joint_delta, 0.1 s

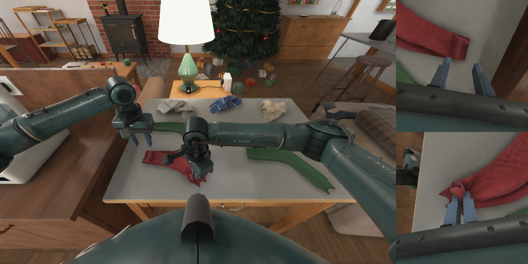R joints 70 16 -88 104 -109 91 -36, 366 5 776, 0 0 -100, 83 56 0, 7. L joints 69 45 -70 104 77 -98 54, 454 200 840, -1 0 -100, 3 100 0, 40. Torso joints 311. Base. Head 0 45. Camera 110 0 1241, 71 0 -71, 0 -100 0

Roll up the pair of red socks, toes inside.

R503500502502504503500497 B500500500
